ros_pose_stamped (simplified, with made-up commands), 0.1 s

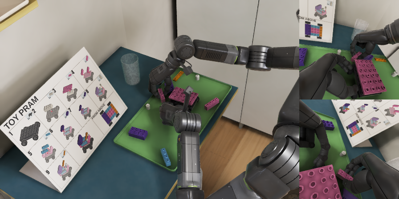R 579 -47 26, 0 -1 -100, 66 75 0, 12, tips 15 33 124, 24 60 125, 6 59 125, -10 40 65, -21 39 59. L 474 -2 41, 10 -77 -64, -97 -21 10, 44, tips 17 -18 125, 24 -76 125, 7 -77 125, -10 -40 66, -21 -39 60. Base. Camera -26 767 1034, 44 -54 -71, -82 -57 -8
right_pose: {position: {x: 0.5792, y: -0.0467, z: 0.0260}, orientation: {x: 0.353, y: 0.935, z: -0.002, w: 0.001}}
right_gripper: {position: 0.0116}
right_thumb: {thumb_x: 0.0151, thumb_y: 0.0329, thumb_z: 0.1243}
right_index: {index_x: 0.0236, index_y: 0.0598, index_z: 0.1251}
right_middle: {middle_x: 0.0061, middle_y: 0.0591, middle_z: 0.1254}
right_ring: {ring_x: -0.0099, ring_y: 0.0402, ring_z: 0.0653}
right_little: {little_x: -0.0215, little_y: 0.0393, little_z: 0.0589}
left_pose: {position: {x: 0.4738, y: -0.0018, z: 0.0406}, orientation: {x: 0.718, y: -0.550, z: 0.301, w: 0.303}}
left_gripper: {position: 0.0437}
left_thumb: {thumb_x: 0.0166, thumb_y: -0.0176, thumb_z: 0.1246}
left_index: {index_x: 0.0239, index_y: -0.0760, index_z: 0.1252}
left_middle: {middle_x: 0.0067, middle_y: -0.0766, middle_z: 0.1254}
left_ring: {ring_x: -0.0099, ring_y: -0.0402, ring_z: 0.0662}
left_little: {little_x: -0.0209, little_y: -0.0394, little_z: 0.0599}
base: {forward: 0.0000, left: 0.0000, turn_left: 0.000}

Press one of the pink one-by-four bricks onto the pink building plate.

right_pose: {position: {x: 0.5792, y: -0.0470, z: 0.0258}, orientation: {x: 0.353, y: 0.935, z: -0.002, w: 0.001}}
right_gripper: {position: 0.0000}
right_thumb: {thumb_x: 0.0171, thumb_y: 0.0559, thumb_z: 0.1153}
right_index: {index_x: 0.0219, index_y: 0.0511, index_z: 0.1217}
right_middle: {middle_x: 0.0055, middle_y: 0.0483, middle_z: 0.1198}
right_ring: {ring_x: -0.0099, ring_y: 0.0402, ring_z: 0.0628}
right_little: {little_x: -0.0204, little_y: 0.0393, little_z: 0.0565}
left_pose: {position: {x: 0.4735, y: -0.0016, z: 0.0365}, orientation: {x: 0.720, y: -0.550, z: 0.298, w: 0.300}}
left_gripper: {position: 0.0449}
left_thumb: {thumb_x: 0.0108, thumb_y: -0.0166, thumb_z: 0.1245}
left_index: {index_x: 0.0238, index_y: -0.0762, index_z: 0.1250}
left_middle: {middle_x: 0.0057, middle_y: -0.0766, middle_z: 0.1254}
left_ring: {ring_x: -0.0102, ring_y: -0.0403, ring_z: 0.0662}
left_little: {little_x: -0.0206, little_y: -0.0394, little_z: 0.0601}
base: {forward: 0.0000, left: -0.0001, turn_left: 0.000}
